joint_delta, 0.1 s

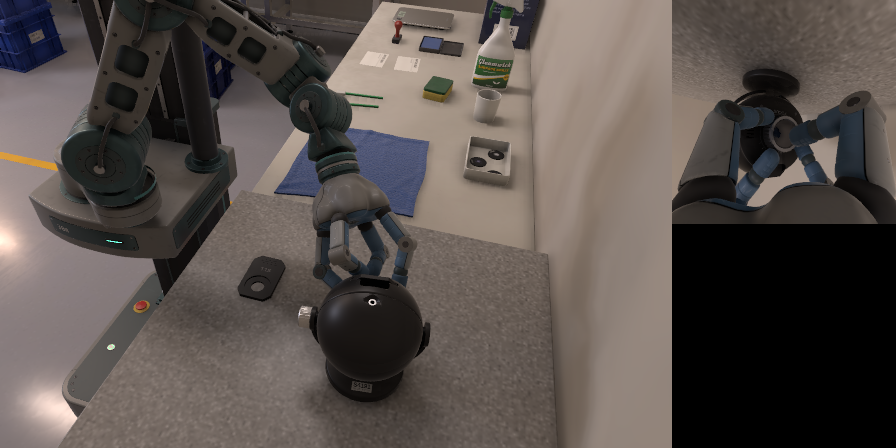R joints -54 -59 19 116 54 16 -5, 255 583 93, 64 48 -59, -17 84 51, 45, tips 0 -31 156, 21 0 124, 0 33 157, -21 0 124. Torso joints 528. Camera 687 641 594, -72 -19 -66, -28 96 3

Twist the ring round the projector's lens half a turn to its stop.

R466551527421520588378485t500505498i500500501m500490497r500500501
